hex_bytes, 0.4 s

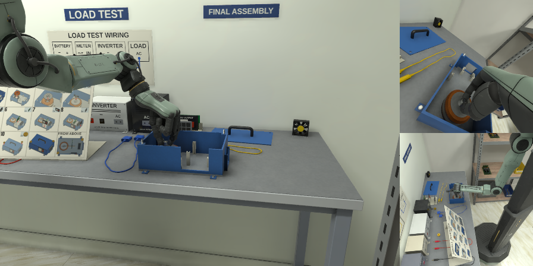R -109 307 892, 0 100 1, 96 0 -27, 3, tips 15 40 148, 22 70 150, 8 54 75, -14 52 68. Base. Camera 381, 0 30 95, 100 0 0

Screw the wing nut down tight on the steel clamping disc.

7F97FB7F57FF7FDC1EFFF8148047FC800800800800800800800800800800800800
